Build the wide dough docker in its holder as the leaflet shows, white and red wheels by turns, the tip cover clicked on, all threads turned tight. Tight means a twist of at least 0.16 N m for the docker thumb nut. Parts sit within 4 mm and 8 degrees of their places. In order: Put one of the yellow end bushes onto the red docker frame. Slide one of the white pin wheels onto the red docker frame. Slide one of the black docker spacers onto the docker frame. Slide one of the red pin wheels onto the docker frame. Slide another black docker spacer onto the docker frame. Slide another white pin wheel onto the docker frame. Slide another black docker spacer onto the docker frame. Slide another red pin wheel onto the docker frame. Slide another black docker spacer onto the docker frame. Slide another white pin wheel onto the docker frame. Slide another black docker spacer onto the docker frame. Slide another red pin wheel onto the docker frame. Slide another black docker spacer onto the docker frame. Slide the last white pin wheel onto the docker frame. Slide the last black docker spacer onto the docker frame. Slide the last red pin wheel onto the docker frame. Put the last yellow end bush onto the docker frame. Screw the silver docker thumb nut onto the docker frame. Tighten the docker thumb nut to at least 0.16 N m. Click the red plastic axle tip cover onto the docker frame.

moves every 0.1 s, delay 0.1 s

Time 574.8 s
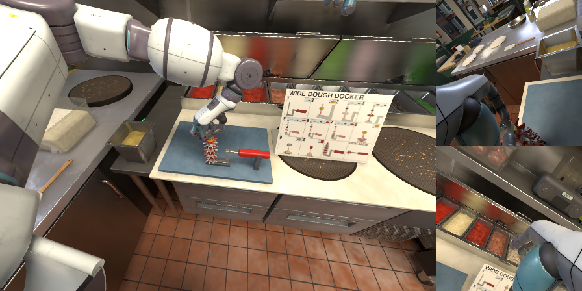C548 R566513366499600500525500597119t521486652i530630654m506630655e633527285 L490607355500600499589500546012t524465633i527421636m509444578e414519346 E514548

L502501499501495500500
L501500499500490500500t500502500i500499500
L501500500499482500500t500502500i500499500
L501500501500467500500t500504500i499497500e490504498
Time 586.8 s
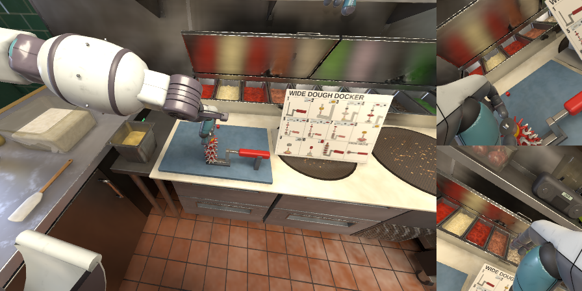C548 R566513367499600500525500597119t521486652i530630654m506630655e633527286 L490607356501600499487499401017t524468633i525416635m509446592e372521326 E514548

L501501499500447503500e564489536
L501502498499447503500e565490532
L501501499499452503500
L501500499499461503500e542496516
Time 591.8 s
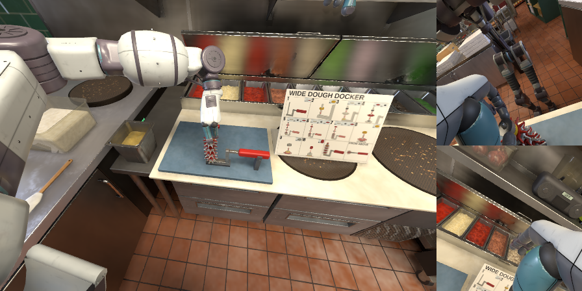C548 R566513367499600500525500597119t521486652i530630654m506630655e633527285 L491608356502600500501500600012t524465633i527421635m509444579e395534341 E514548

L500500498501558502500e539480512
L500500499501553501500e532473507
L499499498502544501500e526466502
L499499498502530502500e517473500
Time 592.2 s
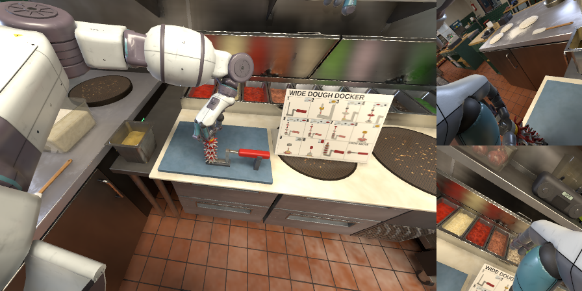C548 R566512366499600500525500597119t521486652i530630654m506630655e633527285 L491608355501600499574500568012t525465633i527421635m509444579e410526346 E514548

L500499499501515502500
Lt501492497i501508497
Lt501493497i500507497
Lt501496498i500504498
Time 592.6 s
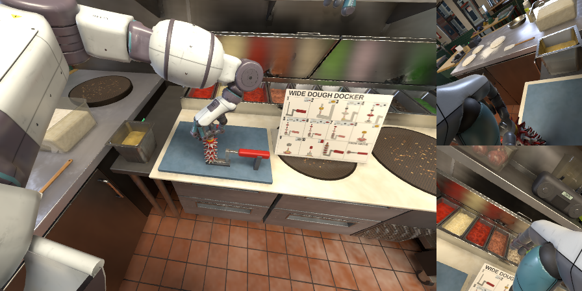C548 R566513366499600500525500597119t521486652i530630654m506630655e633528286 L491608355500600499589501545012t525465633i527421635m509444579e414519346 E514548

hold
Lt501496499
L500499499
hold
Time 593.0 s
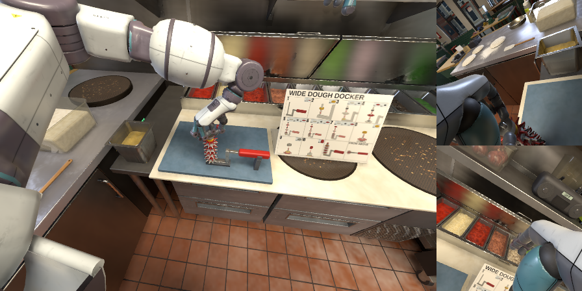C548 R566513366499600500525500597119t521486652i530630654m506630655e633527285 L491608355499600500589501545013t525465633i526420635m509444579e415519346 E514548

L500498500
hold
L500499500
Lt500497499i501504499
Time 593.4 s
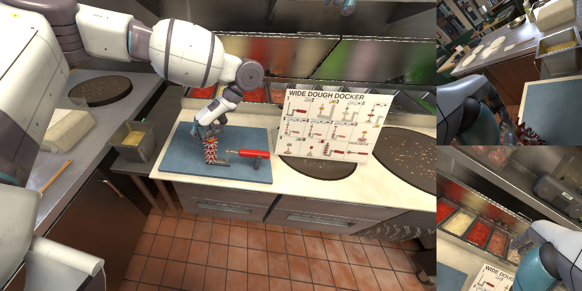C548 R566513366499600500525500597119t521486652i530630654m506630655e633527285 L491607355499600500589501545013t525466634i526420635m509444579e415519346 E514548

L500499500500499500500t500499500i500501500
L500499500500498500500t500501500i500499500
L500499500500497500500
L500500500500495500500i500499499
L500500499500490500500t500501500e498499499
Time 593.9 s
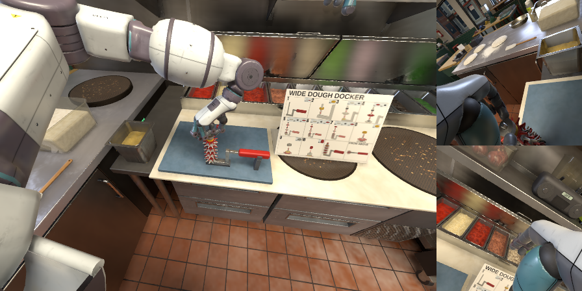C548 R566513366499600500525500597119t521486652i530630654m506630655e633527285 L491607355499600500588501547015t525467634i526419636m509444579e415519346 E514548

L500500499500483500500t500503500i499497500
L501499500500469500500t500504500e490504498
L501501501499455500500t500502500m500501503e481506496
L501500502499448500500t500499500i500499500m500500507
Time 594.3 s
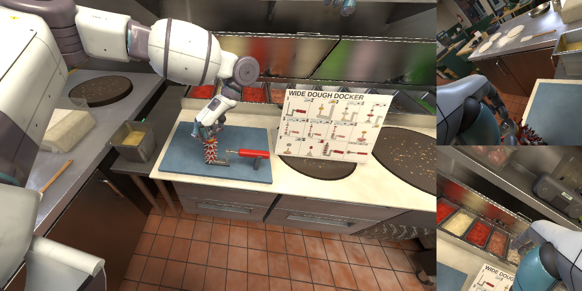C548 R566513367499600500525500597119t521486652i530630654m506630655e633528286 L491608355499600500572500569019t525470634i525416635m509444579e413520346 E514548

L501499503499446500500m500500507e467507490
L500499502499446500500t499498499m500500508
L499498502500446499500m500500507e456504482
L499499501500446499500m500501505e451501477
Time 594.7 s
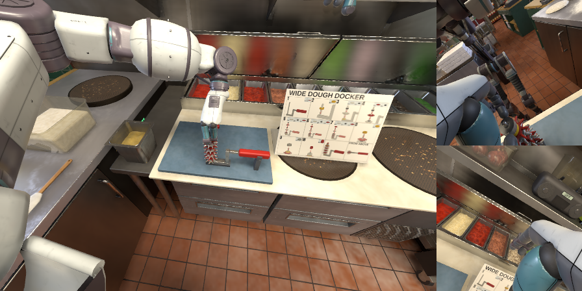C548 R566513366499600500525500597119t521486652i530630654m506630655e633527285 L492607355498600500503500600018t525469634i525416635m509445587e400523342 E514548

L499499502500446499500m500500503e450497473
L499499501500446498500
L498499501500447498500e453495468
L498499500500451498500
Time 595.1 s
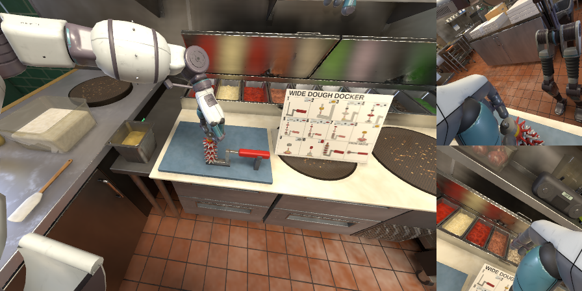C548 R566513366499600500525500597119t521486652i530630654m506630655e633528285 L492608356498600500431498573017t524468633i525416635m509445592e381522332 E514548

L499499500500455498500e470486473
L500500499500460499500
L500499499501468499500e487477482
L501499499501474499500
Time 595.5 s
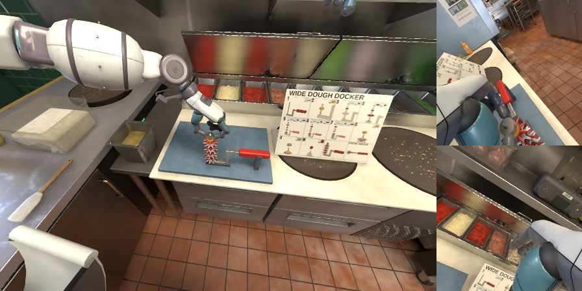C548 R566513366499600500525500597119t521486652i530630654m506630655e633528286 L491608356498600499401499514017t524468633i525416635m509445593e369516322 E514548

L500500500501476500500
L500501500501476500500e509464492
L500500499501478500500e511467494
L500499498501479500500e503485495
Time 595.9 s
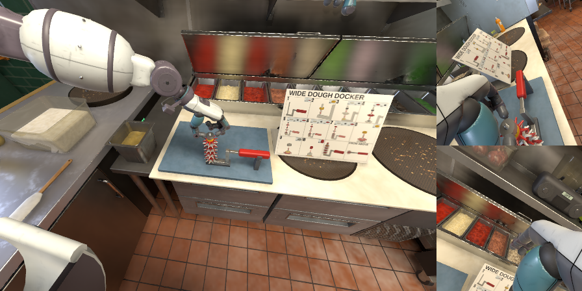C548 R566513366499600500525500597119t521486652i530630654m506630655e633528285 L491608356499600499403499477017t524468633i525416635m509445593e370504318 E514548

L500501498501480500500e492507497
L499499500501480500500e486521498
L498499501501479501500e486528501
Re499501501 L498501500500474501500e488536504
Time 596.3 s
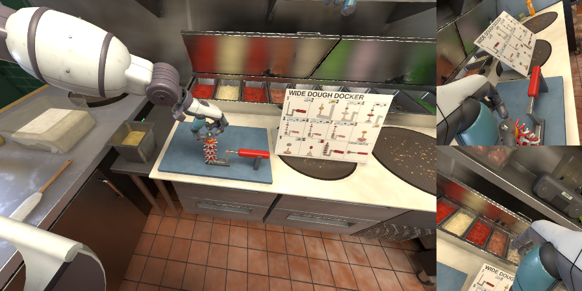C548 R566512366499600500525500597119t521486652i530630654m506630655e633527285 L491607356500600499414500449018t524468633i525416635m509445593e368504316 E514548

L499501500500467501500e494542509
L500499501501462500500
L499501499501458501500
L500500498501455501500
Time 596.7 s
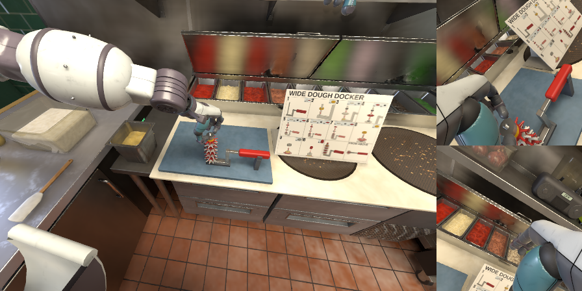C548 R566513367499600500525500597119t521486652i530630654m506630655e633528286 L491608356500600498446499416017t524468633i525416635m509445593e366518320 E514548

L501500499501451502500e548493535
L502502499500449502500e560491538
Re501498499 L502501499500447503500e564488536
L501501499499446503500e564489531
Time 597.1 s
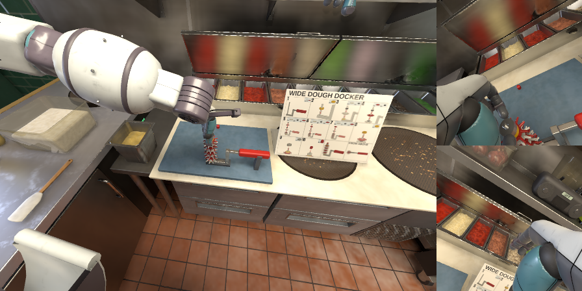C548 R566513366499600500525500597119t521486652i530630654m506630655e633528286 L490607356502600499513499401017t524468633i525416635m509445593e383517332 E514548

L501499499499451503500e555491523
L500501498499460503500
L500499500499474503500
L499502499
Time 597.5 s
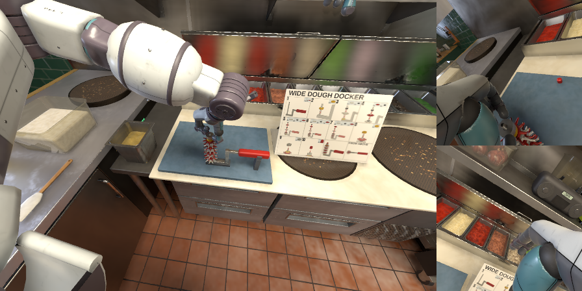C548 R566513367499600500525500597119t521486652i530630654m506630655e633527285 L490607356502600501574499433017t524468633i525416635m509445593e402515341 E514548

L499501499499497502500
hold
L500500500
L500500500500501500500
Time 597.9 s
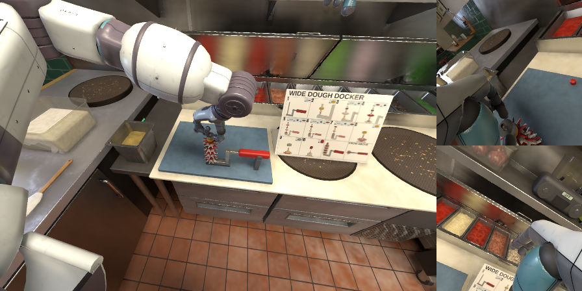C548 R566513367499600500525500597119t521486652i530630654m506630655e633527285 L490608356500600500581500441018t524468633i525416635m509445593e406516343 E514548

hold
Li500502500
L500501500500501500500i500505500
L501501499500502500500i501505500
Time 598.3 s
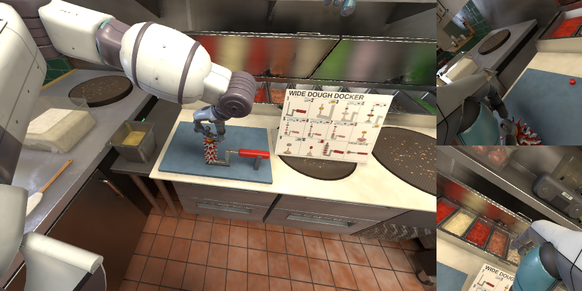C548 R566513367499600500525500597119t521486652i530630654m506630655e633527285 L490608356500600500580500440017t524468633i525416635m509445593e406516343 E514548

L501501499500503500500i501505500
L500500500500505500500i500501500
L500500500500507499500t501495499i501505498m500500498
L500500500500510499500t501492498i501507497m500501496
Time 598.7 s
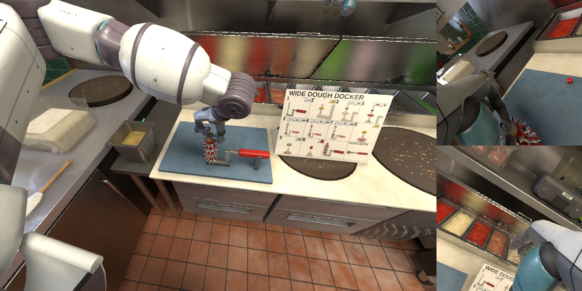C548 R566513367499600500525500597119t521486652i530630654m506630655e633527285 L490608356500600500578500438015t524468633i526420636m509445593e405516343 E514548

L500500499500518500500i501507497e487495494
L500500499501527500500t500492498i501508497m500500496
L500500499501540499500t500492497i502509496m500500496e462495482
L500500500500551498500t500490496i502511495m500500496
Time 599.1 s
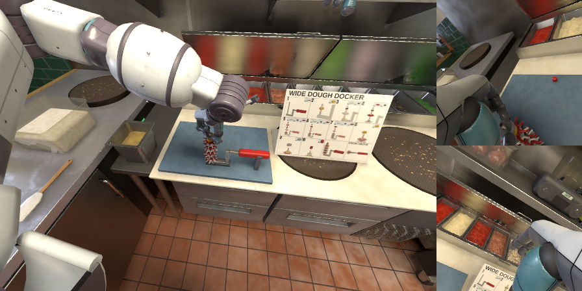C548 R566513367499600500525500597119t521486652i530630654m506630655e633527285 L490608355499600500559500419012t525466633i526421635m509446588e400514340 E514548

L499499500500555498500t500489496i502513494m500500496e440506467
L499500500501554498500t501487495i503515493m500500496e440508464
L499499500501550498500t501485494i503517492m500500496
L499499501500546498500t501484494m500500497e456508467
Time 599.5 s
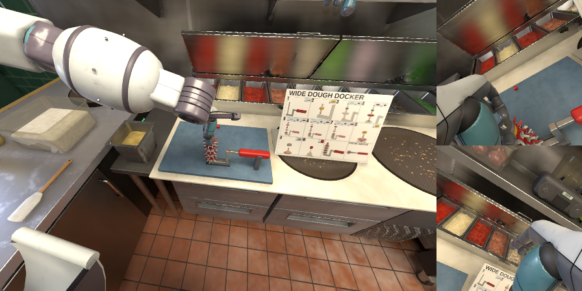C548 R566513367499600500525500597119t521486652i530630654m506630655e633528285 L491608356499600499497499400012t525465633i526421635m509446583e378515329 E514548

L499499501500542498500i503517491m500499498
L500499501500536498500m500499498
L500499501499531498500e489491487
L501499501499530498500e498482492
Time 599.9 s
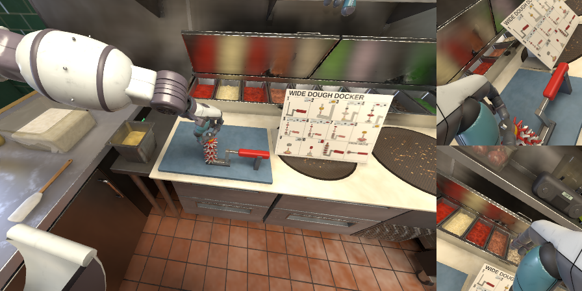C548 R566513366499600500525500597119t521486652i530630654m506630655e633527285 L491608356499600501432500426012t525465633i526421636m509445579e364517318 E514548

L501499501499529499500
L501499501499526499500e498501499
L501499502499525499500e495519502
L500499502499525499500e495528504
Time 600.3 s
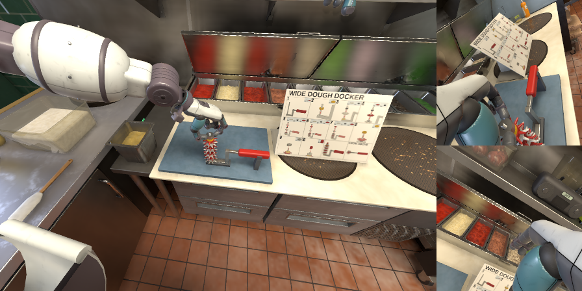C548 R566513367499600500525500597119t521486652i530630654m506630655e633527285 L491608356499600501408500460012t525465633i527421636m509445579e364513317 E514548

L500498501500526499500e496533505
L500498501500529499500e500534508
L500500500499532500500
L501499500499534500500
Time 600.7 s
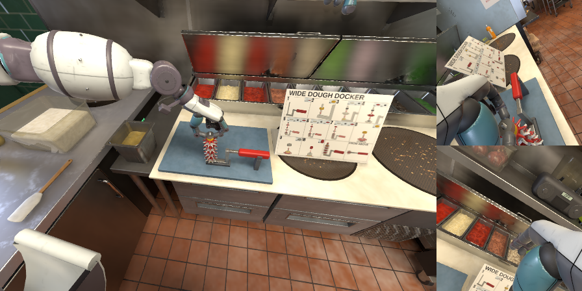C548 R566512366499600500525500597119t521486652i530630654m506630655e633527285 L491608356500600501400500498011t525464633i526421636m509445579e363525319 E514548

L502498500499539500500
L501499500499545500500e532511527
L501499500500550500500
L502499499500554500500e546503532
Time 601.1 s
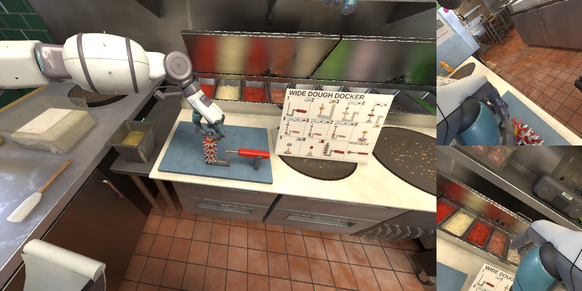C548 R566512366499600500525500597119t521486652i530630654m506630655e633527285 L491608356500600501415500552011t525464633i526421636m509445579e371532327 E514548

L502500498499550501500
L502499498499540502500e539498523
L501500498500532502500
L501499498501529501500e528496514
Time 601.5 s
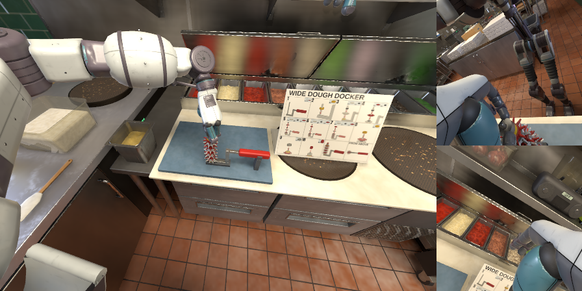C548 R566513366499600500525500597119t521486652i530630654m506630655e633527285 L491608355502600500468501595012t525465633i527421636m509445579e387534337 E514548

L501499499500529501500
L501499499500529502500e528489511
L501500499501528502500
L501499499501528501500e523491508
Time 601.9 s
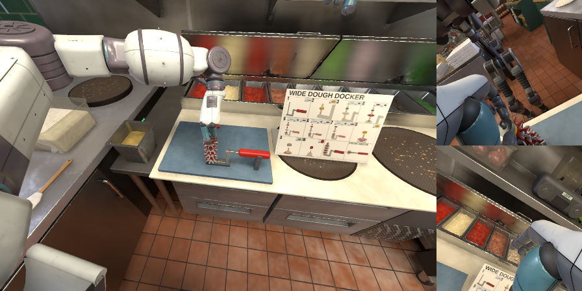C548 R566513366499600500525500597119t521486652i530630654m506630655e633527285 L491608355501600499510501599012t525465633i527421636m509445579e398532342 E514548

L500501498500529501500
L500500499501529501500e519495507
L500500500501528501500
L500500500501528501500e516490504
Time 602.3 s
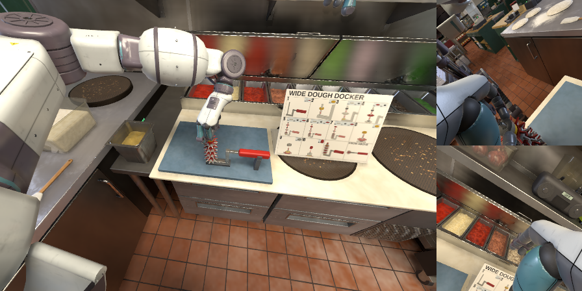C548 R566513366499600500525500597119t521486652i530630654m506630655e633527285 L491608355501600499550500587012t525465633i526421636m509445579e406530345 E514548

L500500500501529501500e517479502
L499500499502529501500e515478501
L498500499501523501500
R499499500 L500500500500494500500t497485493i504518490m500499500
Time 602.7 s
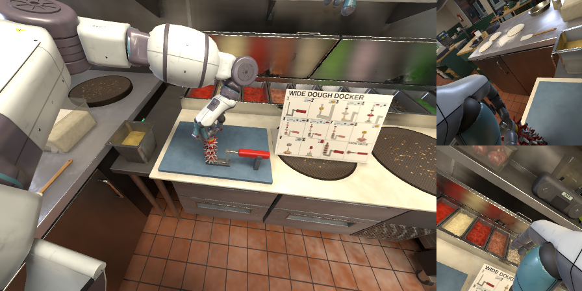C548 R566513367499600500525500597119t521486652i530630654m506630655e633527285 L491608355501600499580500560011t528464633i526421636m509445579e412524346 E514548

hold
hold
hold
R502500499
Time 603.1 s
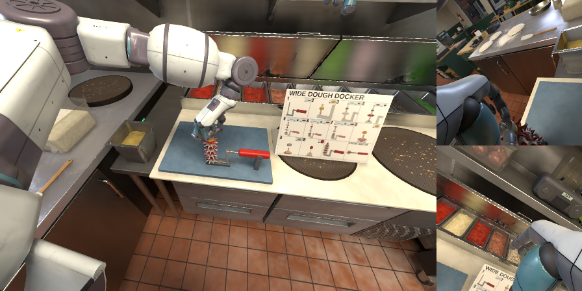C548 R566512367499600500525500597119t521486652i530630654m506630655e633527285 L491608355501600499577500564012t526465633i528421636m509444578e412525346 E514548

R501500499 Lt499489496i501512494
Lt500497499i500504498
Lt500501500i499500500
Li500499500
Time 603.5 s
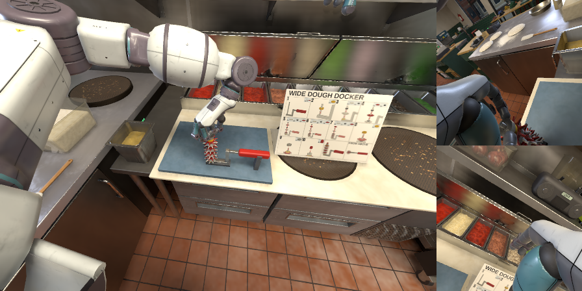C548 R566512367499600500525500597119t521486652i530630654m506630655e633527285 L491608355501600499577500564012t526465633i528421636m509444579e411525346 E514548

Lt499501500
Lt500501500i501499500
Lt499503500i500499500
Li500499500
hold
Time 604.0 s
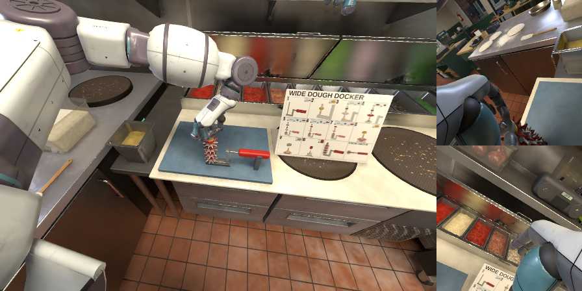C548 R566512367499600500525500597119t521486652i530630654m506630655e633527285 L491608355501600499577500564017t526468633i528419636m509444579e411525346 E514548

Lt500499500i500498500m500501503
L500498500t500499500
L500489500500497501500
L500482500501492501500
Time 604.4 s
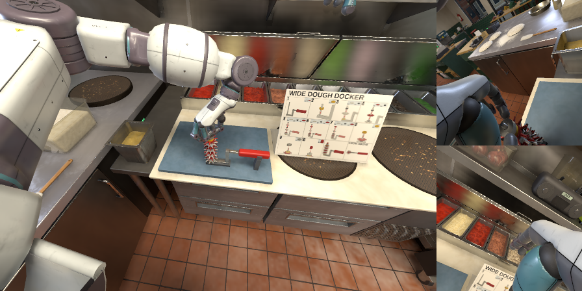C548 R566512367499600500525500597119t521486652i530630654m506630655e633527285 L491608355501600499577500564017t526468633i528417636m509445581e411525346 E514548

L500487500501480500500i499500500m500500502e492494496
L500496500500468500500t499499500i498500499m500501506e485500495
L499500500499458500500m500500507e478504493
L499501500499452500500m500500507
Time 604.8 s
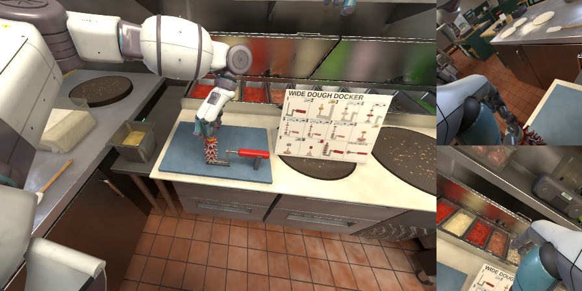C548 R566513367499600500525500597119t521486652i530630654m506630655e633527286 L491603355500600501550499586016t525468633i526417635m509446586e408523345 E514548

L499499501499448499500m500500505e462505486
L499499500499448499500m500500504
L499499500499448499500e454503478
L499499500499448499500
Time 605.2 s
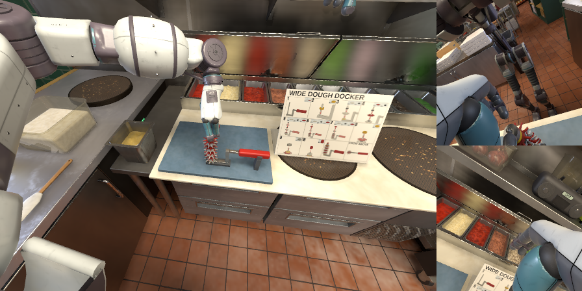C548 R566513366499600500525500597119t521486652i530630654m506630655e633527285 L491603355498600501479499598016t525467633i526417635m509446592e394525340 E514548

L499499500500448499500e453498471
L499501499500448498500e455496469
L500499500500450498500
L500500500500452498500e464492470
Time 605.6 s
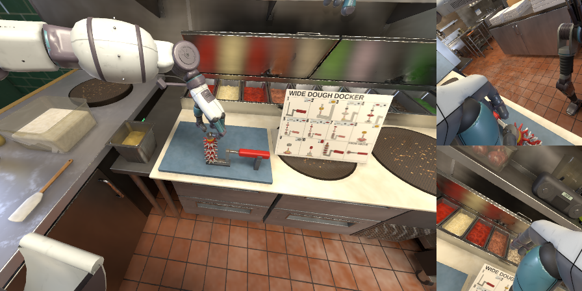C548 R566513367499600500525500597119t521486652i530630654m506630655e633527285 L491603355498600500417498556016t525467633i526417635m509445593e376524329 E514548

L500499499501458498500
L501499499501465498500e481484479
L501500499501468499500
L501500500500470499500
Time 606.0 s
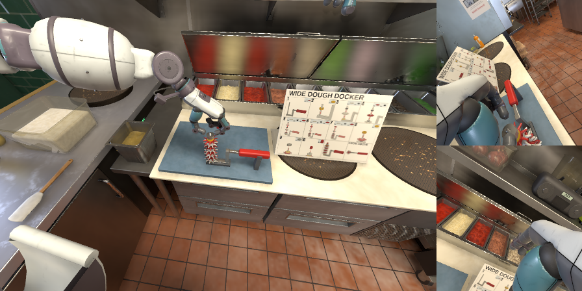C548 R566513367499600500525500597119t521486652i530630654m506630655e633527286 L491603355499600500400499501016t525467633i526417635m509445593e365519320 E514548

L500501499500472499500
L500501502501476500500e494496494
L500502514501486500500e496513501
L499507528501496499500e501519507
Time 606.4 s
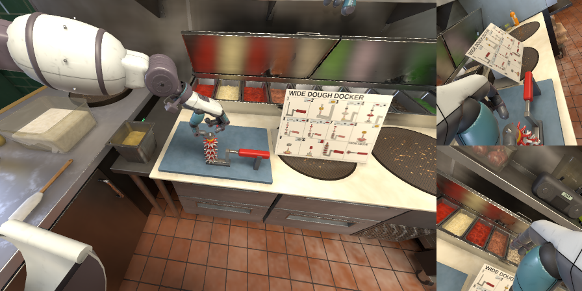C548 R566513367499600500525500597119t521486652i530630654m506630655e633527285 L491603356500600500406499467016t525467633i526417635m509445593e363513316 E514548

L499512543501503499500
L500520550501506499500
L501524553501508498500
L501525552501508498500e518522520
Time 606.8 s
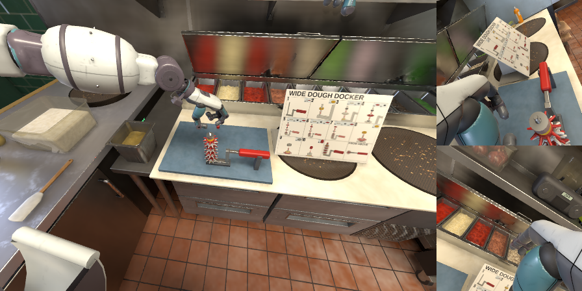C548 R566513367499600500525500597119t521486652i530630654m506630655e633527285 L491609374501600500405501469016t525467633i526417635m509445593e366520321 E514548

L502526551501508498500e521524521
L503527549501508498500e524527522
L505532547501508498500e526533522
L509535545502508498500e529536522
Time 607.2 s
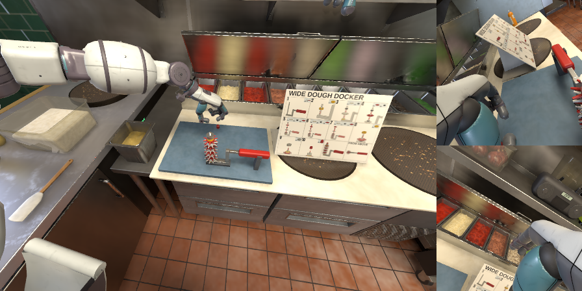C548 R566513367499600500525500597119t521486652i530630654m506630655e633527285 L493621395503600500402503481016t525467633i526417635m509445593e376531330 E514548

L512538542502508498500e533536521
L514540536501507499500e535535519
L512536527501504499500e529529514
L508529517
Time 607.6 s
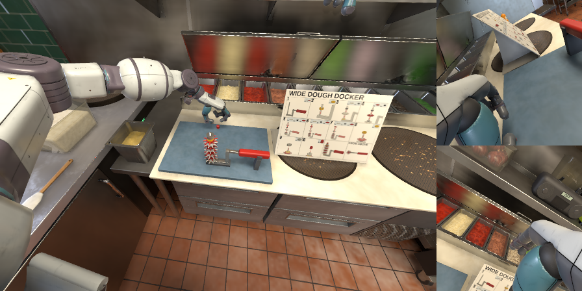C548 R566513367499600500525500597119t521486652i530630654m506630655e633527285 L498637412506600499400506492016t525467633i526417635m509445593e390547339 E514548

L503516508
hold
L499500499501500500500
hold
